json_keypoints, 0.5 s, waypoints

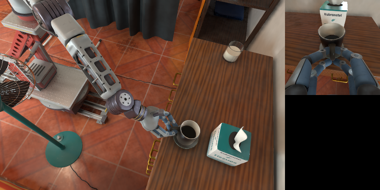R 1033 -359 79, 80 10 -59, 14 -99 2, 4, tips 18 -11 145, 18 10 146, -18 9 145, -18 -9 145. Camera 999 -640 796, -16 47 -87, 94 33 1
{"arm": {"points": [936.5, -370.3, 149.1, 1031.1, -346.5, 78.3, 1034.5, -370.6, 78.9], "thumb": [18.5, -10.6, 145.3], "index": [18.4, 9.8, 146.1], "middle": [-18.4, 8.5, 145.3], "ring": [-18.4, -9.3, 145.3]}}

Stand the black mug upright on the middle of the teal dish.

{"arm": {"points": [935.9, -370.7, 142.6, 1031.6, -349.1, 72.7, 1034.3, -368.9, 73.2], "thumb": [18.3, 9.1, 134.0], "index": [18.4, -20.5, 128.1], "middle": [-18.4, -17.5, 131.1], "ring": [-18.4, 17.6, 130.3]}}
